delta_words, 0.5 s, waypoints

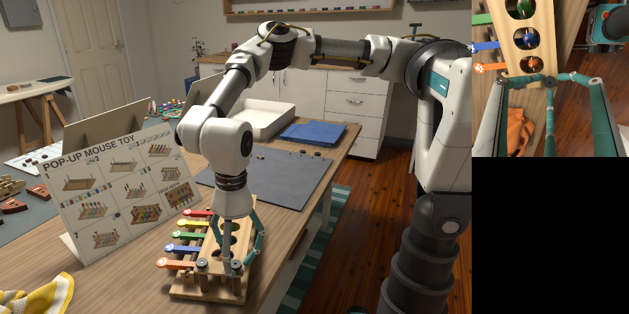R -22 502 503, 0 100 0, 72 0 -70, 34, tips 0 -23 199, 20 12 199, -21 12 199. Base. Camera 612, -2 44 90, 100 4 0

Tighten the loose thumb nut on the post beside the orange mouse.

R up 1 ccw 77 open 1t500499500i501500500m500500500 B500500500
